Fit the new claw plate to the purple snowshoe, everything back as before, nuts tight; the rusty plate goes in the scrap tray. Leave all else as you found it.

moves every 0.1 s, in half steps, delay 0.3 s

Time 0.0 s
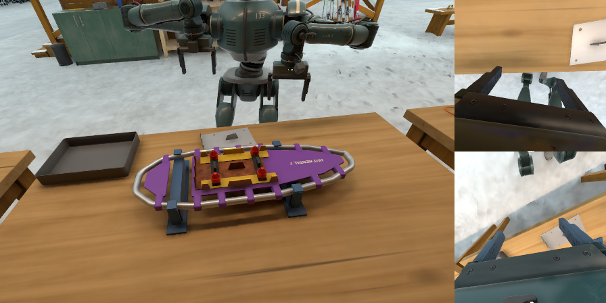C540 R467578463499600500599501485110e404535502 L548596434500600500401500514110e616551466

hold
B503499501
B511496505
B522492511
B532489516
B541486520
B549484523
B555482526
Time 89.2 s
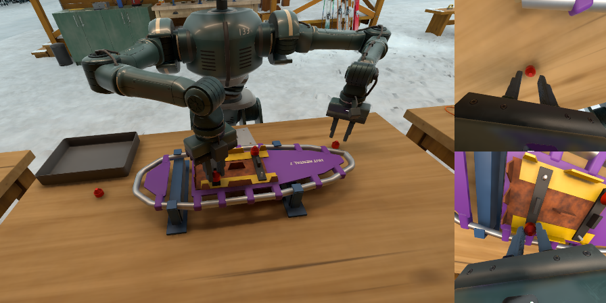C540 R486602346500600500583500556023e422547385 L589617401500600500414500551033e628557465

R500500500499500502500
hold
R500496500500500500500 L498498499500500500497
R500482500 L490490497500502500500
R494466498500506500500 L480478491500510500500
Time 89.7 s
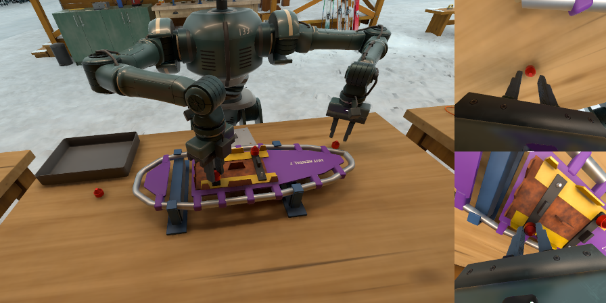C540 R486602346500600500563500578023e422547384 L589617401500600500414500551033e628557465

R474454496500532500500 L457470482501542498500
R452448493500560500500e462466513 L437466474501576498500
R432462489500584500500 L426466470500592500500
R420484489502598501500 L423468471500596500500
R414502487502602501500 L422470469500598500500e469500414
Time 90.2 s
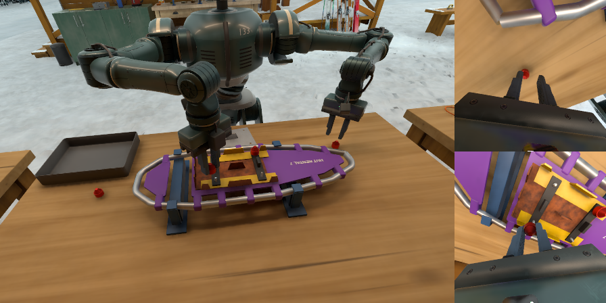C540 R484595346500600500571500571023e420544385 L584613399500600500422500563030e627558460

R414508485500604500500 L421474466502596501500e464498415
R416514488500604500500 L420476468502596501500e459498418
R416518488500602500500 L420476468500596500500e452496420
R418522486500602500500 L420476468499596502500e447498424
R418524486500604500500 L420478468499596502500e443494429
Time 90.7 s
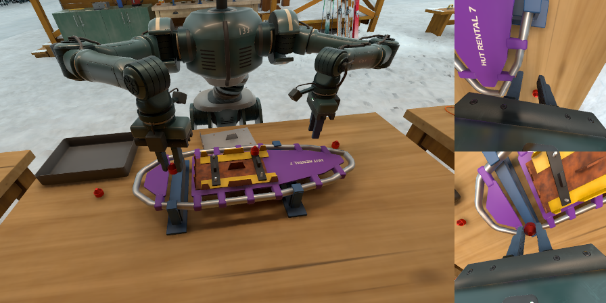C540 R460591342500600500597500478023e405541391 L560603389500600500512500599030e619559437

R418528488500604500500 L421480466500596500500e438490432
R418530486500604500500 L418482468500598500500e436492438
R420532487500604500500 L418484468499598502500e430484442
R422534488500604500500 L418488468499594502500e434468450
R422534488500602500500 L424492469500584500500e436474457
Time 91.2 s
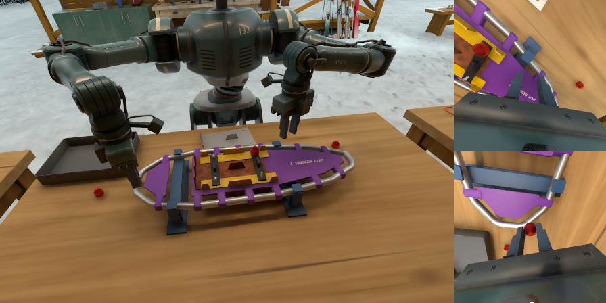C540 R437598339500600500534500406023e392543398 L537597380500600500587499550030e604557416

R422536488500604500500 L435496473500570500500e441486467
R424542488500604500500 L455504482499542502500
R428544490500600500500 L476508490
R434546489500594500500 L490508497
R444548491500582500500
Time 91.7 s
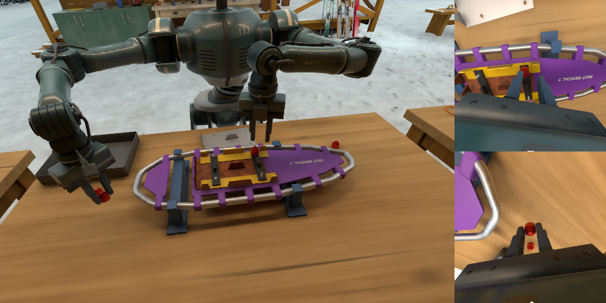C540 R415608336500600500439500420023e384547404 L517595372500600500597500475030e585552403

R462540494500548500500
R482528496
R494514500
hold
R500500500500500500500
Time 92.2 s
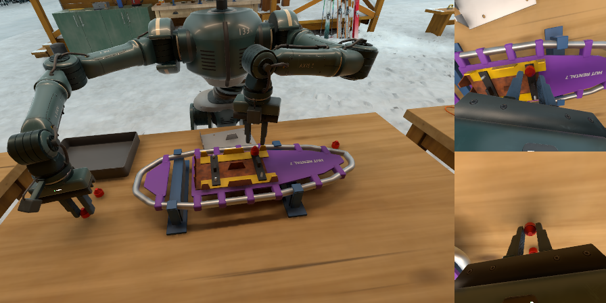C540 R400620334500600500403500476023e382553406 L514596371500600500596500473030e583552402

hold
L500502500500502500500
R502508501 L498510499500506500500
R502516501 L498520499500510500500
R500514500 L500524500
R500508500 L500522500
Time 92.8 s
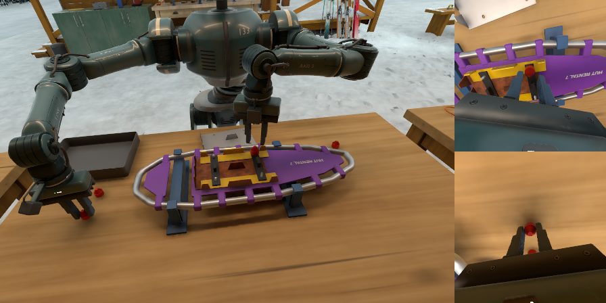C540 R400621334500600500403500476023e382554406 L514596371500600500596500472030e583552402

R500504500 L500516500
L500512500
L500510500
L500506500500500500471
hold
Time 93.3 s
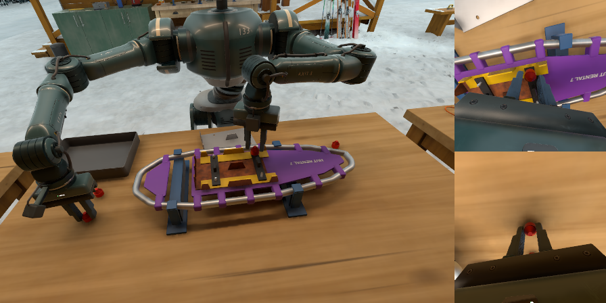C540 R400624334500600500403500476023e382555405 L514602371500600500595500468030e583555402

L500502500
hold
L498502499500492500500
L498502499500452500500
L500502500500410500500
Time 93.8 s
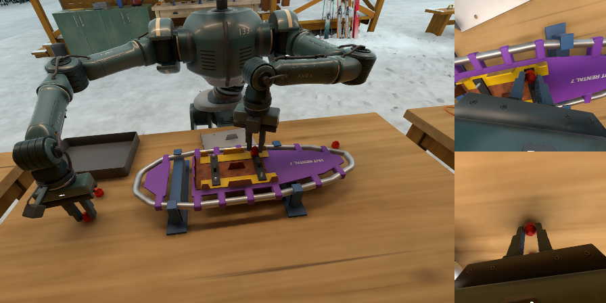C540 R400624334500600500403500476023e382555405 L514603371500600500595500468023e583556402

L500502500500390500500
L500500500500386500500e500498500
L500500500500386500500
L500500500500386500500
L500500500500386500500
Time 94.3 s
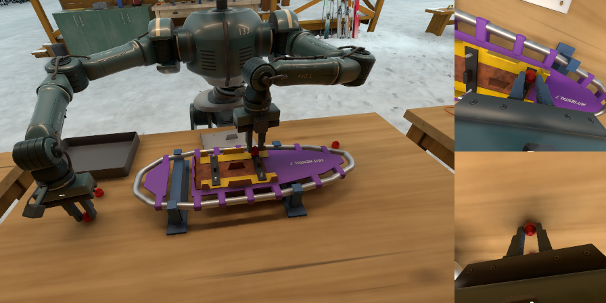C540 R400624334500600500403500476023e382555405 L514603371500600500594500534022e583557402

L500500500500388500500
L500500500500386500500e500500500
L500500500500386500500
L500500500500388500500
L500500500500388500500
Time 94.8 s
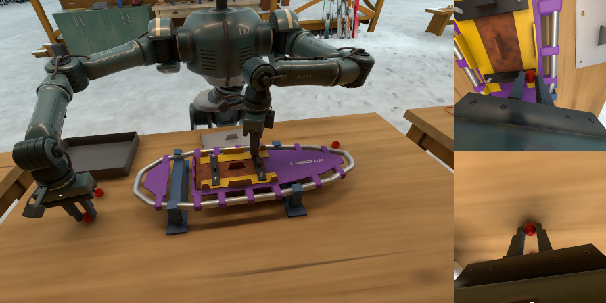C540 R400624334500600500403500476023e382554405 L514603371500600500514500599022e582558402

L500500500500388500500e500500500
L500500500500388500500
L500500500501388498500
L499500502501386498500
L499500502498386499500
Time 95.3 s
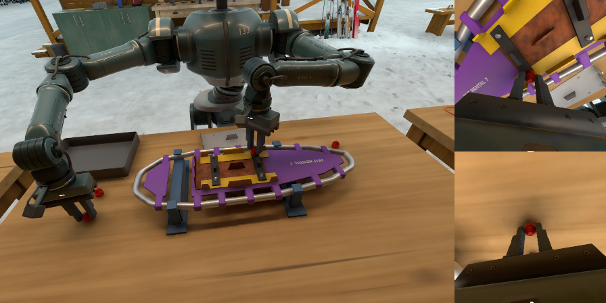C540 R400624334500600500403500476023e382554405 L514603371500600500426500567022e582558402

L499500502498386499500e500500500
L499500502500388500500
L499500502500388500500
L499500502500388500500
L499500502500388500500e498502499
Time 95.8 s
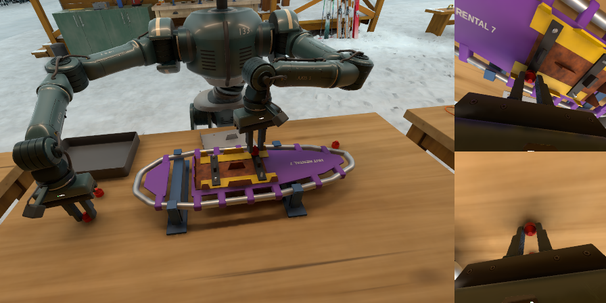C540 R400624334500600500403500476023e382554405 L514603371500600500410500456022e582560402

L498500499500388500500
L498500499500396500500
L498500499500434500500
L498500499500478500500
hold
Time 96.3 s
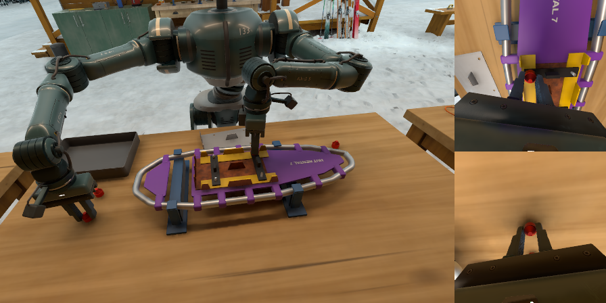C540 R400624334500600500403500476023e382554405 L514603371500600500495500400022e582561402

hold
R500502500500500500510 L498500499500550500510
R500502500500500500508 L498500499500600500506e504492501
L500500500500616500500
L502500501502618501500
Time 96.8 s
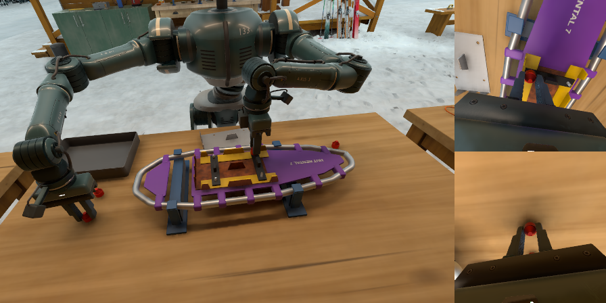C540 R400624334500600500403500476023e382554405 L514603371500600500509500400023e582562402

L500500500502616501500
L500500500500616500500e501488498
R500500500 L500500500500618500500
L500500500500618500500
R500492500 L500500500500616500500
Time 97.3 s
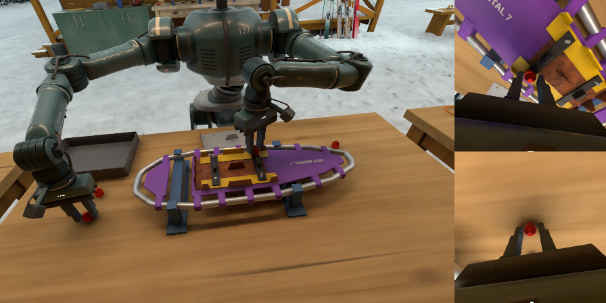C540 R400624334500600500403500476031e382554405 L514603371500600500415500447028e582560402

R500486500 L500502500502616501500
R500480500e500486500 L500500500502616501500e502492501
R500476500 L500500500500618500500
R500474500 L500500500500618500500
R500478500 L500502500500616500500
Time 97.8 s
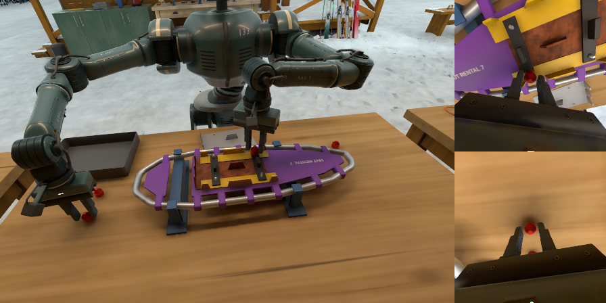C540 R400622334500600500403500476031e382554406 L514603371500600500415500553028e582559402

R500484500 L500500500500616500500e504494501
R500492500 L500500500500618500500
L500500500500616500500
L500500500502616501500
R500500500 L500500500502618501500e502494501
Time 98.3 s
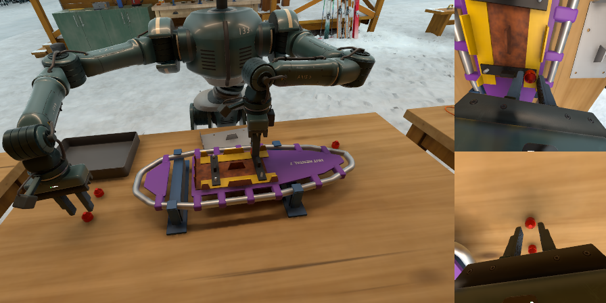C540 R400617334500600500403500476031e381551406 L514603371500600500500500600028e582558402

L500500500500618500500
L500500500500616500500
L500500500500616500500
L500500500499618502500e504496501
L500500500499616502500
